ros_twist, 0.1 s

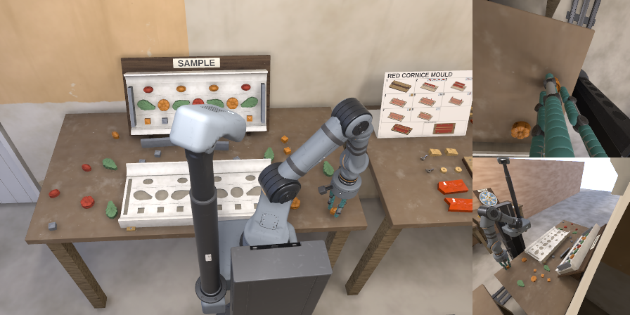R 292 -329 35, 0 -1 -100, -61 -79 1, 31. Base. Camera -488 156 1314, 64 -7 -76, -9 -100 2

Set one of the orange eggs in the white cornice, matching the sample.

twist: {linear: {x: 0.049, y: 0.110, z: 0.136}, angular: {x: 0.04, y: -0.01, z: 0.04}}
gripper: {position: 0.024}
cmd_vel: {linear: {x: 0.000, y: 0.000}, angular: {z: 0.00}}
